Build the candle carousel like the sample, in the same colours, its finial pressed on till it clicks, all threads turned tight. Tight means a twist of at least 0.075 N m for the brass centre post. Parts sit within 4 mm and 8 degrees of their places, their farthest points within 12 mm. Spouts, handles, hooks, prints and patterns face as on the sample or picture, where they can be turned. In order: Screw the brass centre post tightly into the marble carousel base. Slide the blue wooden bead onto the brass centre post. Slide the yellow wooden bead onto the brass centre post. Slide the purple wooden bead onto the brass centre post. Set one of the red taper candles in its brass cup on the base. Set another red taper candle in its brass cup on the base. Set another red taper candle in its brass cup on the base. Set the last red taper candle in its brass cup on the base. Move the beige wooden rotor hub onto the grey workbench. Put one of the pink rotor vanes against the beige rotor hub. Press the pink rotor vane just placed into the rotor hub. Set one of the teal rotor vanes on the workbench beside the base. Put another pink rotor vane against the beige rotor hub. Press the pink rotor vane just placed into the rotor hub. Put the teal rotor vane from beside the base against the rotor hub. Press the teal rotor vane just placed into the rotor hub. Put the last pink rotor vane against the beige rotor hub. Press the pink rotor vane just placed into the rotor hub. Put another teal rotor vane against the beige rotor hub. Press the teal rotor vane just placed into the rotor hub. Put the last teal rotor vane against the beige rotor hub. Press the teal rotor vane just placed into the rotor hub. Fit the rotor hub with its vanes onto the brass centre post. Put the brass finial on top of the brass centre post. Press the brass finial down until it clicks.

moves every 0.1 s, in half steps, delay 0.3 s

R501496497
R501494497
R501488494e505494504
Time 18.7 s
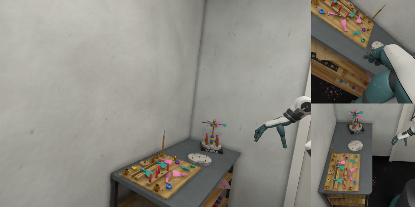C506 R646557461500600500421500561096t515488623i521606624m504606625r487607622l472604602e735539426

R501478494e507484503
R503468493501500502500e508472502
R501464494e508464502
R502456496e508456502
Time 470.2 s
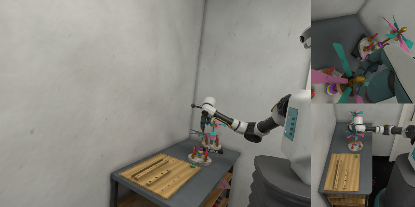C506 R595573571504600501519499598015t515531624i524559625m506562625r490542556l478542551e655559513

Rt502513496i498495498m498493497r500500499l500500499
Rt501498500i499503500m500501500
Rt501495500i499506500m501503500
Rt500494500i500506500m500505500
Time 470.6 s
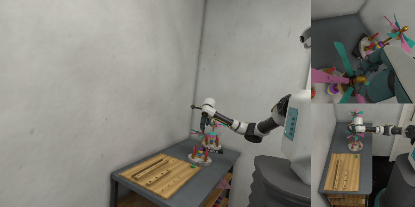C506 R595575571504600501519499598011t514533624i525556625m505562625r490542557l478542552e655559512

R501496497t500490500i500513500m500509500r500500503l501498503
Rt500493500i500511500r500499504l500499503
Rt501496501i500507500m501504500r500499507l501498506
Ri500501500r500499505l500500503
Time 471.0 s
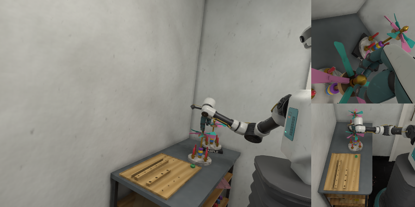C506 R595575571504600500519499598022t514528624i524563625m506566625r490542556l478542551e655559512

Rr500499505l500500503
R499494498r500500502l500500502
R501484497499500503500r500500502
R501474497
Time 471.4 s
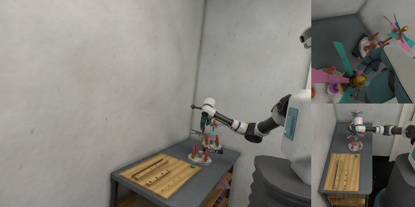C506 R595575571504600501519499598035t515522625i524572625m507572625r490541563l478540557e655559512

R503464501501500504500l501500501
R502464506499500506500
R504474517
R506486524
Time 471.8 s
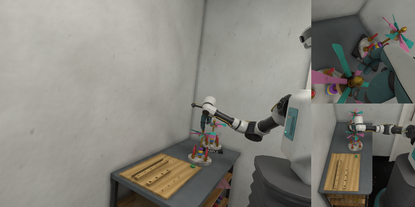C506 R595572571502600500519499598035t515522625i524571625m507572625r490540566l478540558e656557514

R505498523
R503506515
R501512504
R502516499
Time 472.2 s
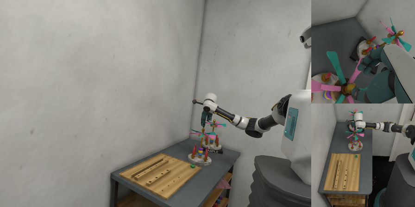C506 R596568575500600500519500598034t515522625i524571625m507572625r490541566l479540559e657553516

R501520497
R501528497
R499534498
R500538500
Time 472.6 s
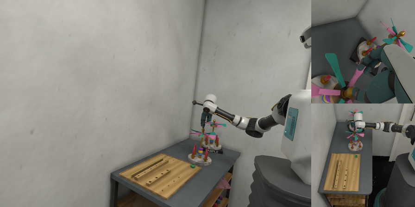C506 R596570577500600500519500598034t515523624i524571625m507572625r490541566l479540559e658552516

R498538501t499497501
hold
Rt499497501
Rt500497502
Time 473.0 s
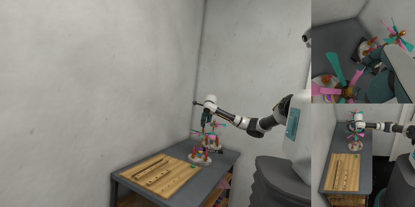C506 R596570576499600500519500598033t515524623i524571625m507572625r490541566l479540559e658553516

Rt500497502
R502528499t500497502
R502518499t500496502
R501504497t500496502
R499490491
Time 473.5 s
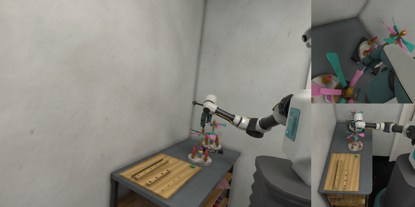C506 R596570577499600499519501598033t515523624i524571625m507572625r490541566l479540559e658553516

R495486477
R493486464
R493496464t500501499
R497510473t500502499
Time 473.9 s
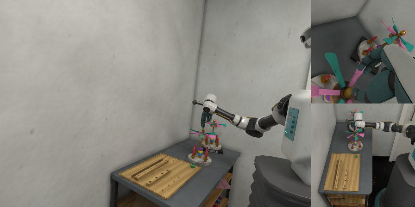C506 R596569577500600498519502598035t516521625i524571625m507572625r490541566l479540559e658552517

R498522487t500502499
R499528496
R500526500
R499516498
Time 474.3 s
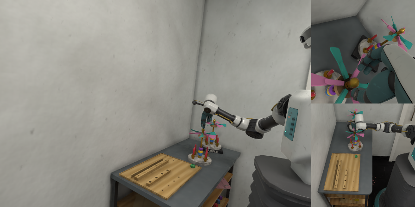C506 R595570571500600500519500598036t515521625i524571625m507572625r490541566l479540559e658554516

R498506497
R499500496
hold
Rt500506500i500496500m500495500
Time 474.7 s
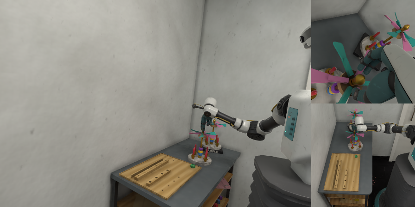C506 R595575571500600500519500598035t515522625i524571625m507572625r490541566l479540559e659556514

hold
Ri500496500m500495500
Rt500505500i500496500m500495500
Rt499505500i500496500m500495500
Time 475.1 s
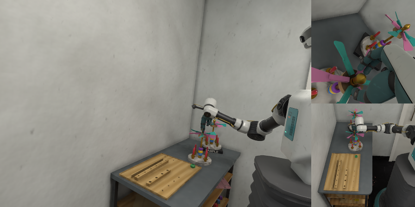C506 R595575570500600500519500598033t515523625i524571625m507571625r490541566l479540559e660556514

Rt499505500i500496500m500495500
Rt500505500i500496500m500499500
Rt500500499i500496500
Rt500502499i499500500m500498499
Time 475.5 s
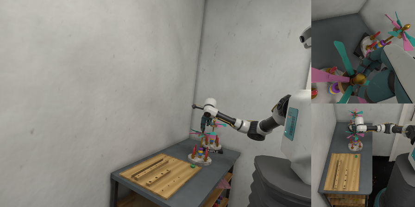C506 R595576571500600500519500598020t515530625i524565625m507564625r490541566l479540559e660556514

Rt500506498i499499499m499495498
Rt501510498i499497499m499494498r500500497l500500498
hold
Rl500500497
Rr500500497
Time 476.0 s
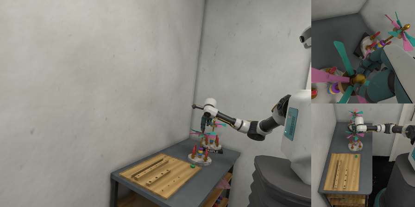C506 R595576571500600500519500598017t515531624i523563625m506563625r490541566l479540559e660556514

Rl501501498
Rt500508498r500500497l501501498
hold
Rr500500497l500500498
R499494498
R499492498r499501498l500500498
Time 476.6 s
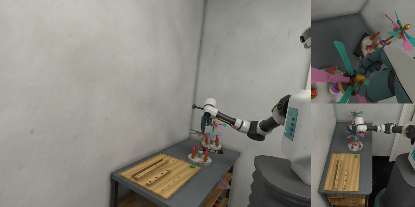C506 R595575571500600500519500598016t515532625i524563625m506563626r491540560l479541555e660556514

hold
R501490497t501510497i500496499r499501498l500501499
Rt501511497m500494498l500501499
Ri499495499r500501499
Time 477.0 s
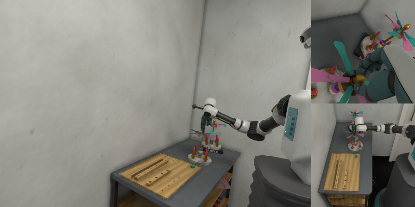C506 R595575571500600499519501598016t515532625i523563625m506563626r490541558l479541553e659556514

hold
Rr500502499
hold
R499494496
R499496496t500509497i500497498m500496498
Rt500503499i500499499m500498499
Rt500499500i500501500m500501500r500499500
R501494497t500496500i500503500m500503500
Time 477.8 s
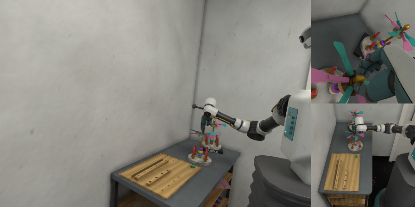C506 R595575571500600500519500598015t515532625i523562626m506563626r490543556l478542551e660556514

Rt500495500i500505500m500505500
Rt500490500i500509500m500509500r500500503l500499501
Rt500493500i500507501m500506500r500499504l501498505
Ri500504500r500498507l500499504
Rl500499503
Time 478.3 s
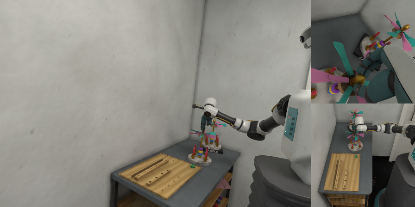C506 R595575571500600500519500598022t515529625i524565625m506566626r490542556l478542551e660556514

Ri500499500r500500503l500500502
Rr500500502
Rr500500502l500500502
R501494497r500500502
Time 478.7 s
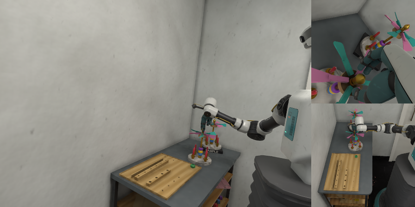C506 R595575571500600500519500598035t515522625i524572625m506572626r490540563l478540556e660556514

R501484497l500500502
R499470498r500500501
R501448502l501500501
R505428508t500495500i500505500m500505500
R516410521t500487500i500513500m500513500l501499501
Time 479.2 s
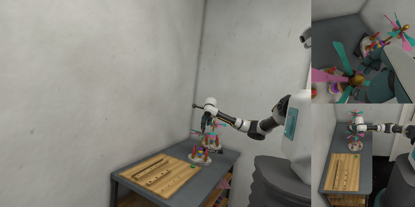C506 R596574570500600500519500598035t515522625i524571626m506572626r490541565l478540558e660555515

R525402534
R536402548
R544410557
R552420569
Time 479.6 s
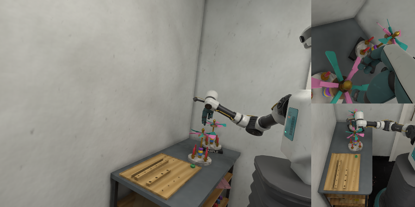C506 R597561573500600500519500598044t514518625i524576626m506577626r490540566l479539559e659548519

R555434574
R552452573
R546468563
R534484545
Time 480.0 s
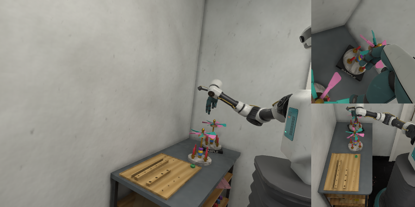C506 R606542585500600499519501598060t514509625i524584626m506585626r490540566l479539560e661534524

R520494527
R510498512
R503498501
hold
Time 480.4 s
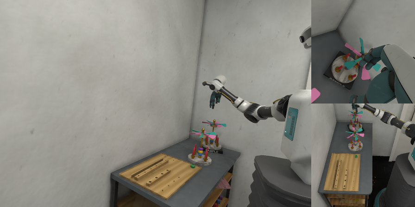C506 R616535599500600499519501598060t514509625i524584626m506585626r490540566l479539560e658531525

hold
hold
hold
hold
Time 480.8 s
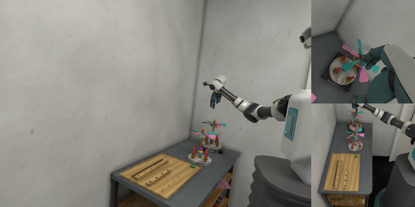C506 R617535601500600499519501598060t514509625i524584626m506585626r490540566l479539560e657531525

hold
R501498494
hold
hold
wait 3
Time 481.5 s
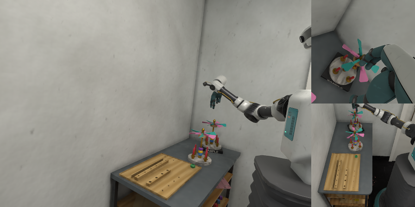C506 R617536601500600500519500598060t514509625i524584626m506585626r490540566l479539560e658531525

hold
hold
hold
hold
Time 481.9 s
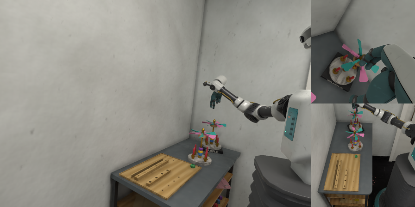C506 R617536601500600500519500598060t514509625i524584626m506585626r490540566l479539560e658531525

hold
hold
hold
hold
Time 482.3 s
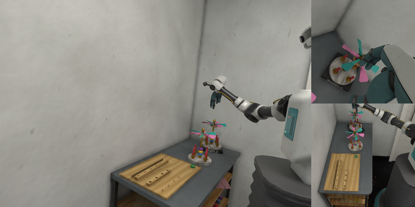C506 R617536601500600500519500598060t514509625i524584626m506585626r490540566l479539560e658531525

done
